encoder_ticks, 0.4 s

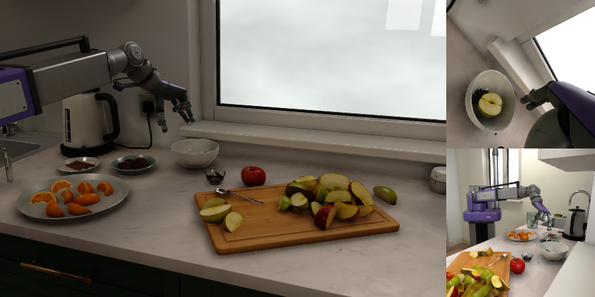R joints -41 96 184 -22 -59 -1, 675 458 162, 25 -30 -92, 77 64 0, 93, tips 15 -10 122, 24 104 119, 6 105 123, -8 31 78, -18 32 70. Torso joints 695. Camera 446 -675 470, 29 90 -32, 95 -31 0
1580,3140,184,1794,1380,2034,93,15,-10,122,24,104,119,6,105,123,-8,31,78,-18,32,70,695

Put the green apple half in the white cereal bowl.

done
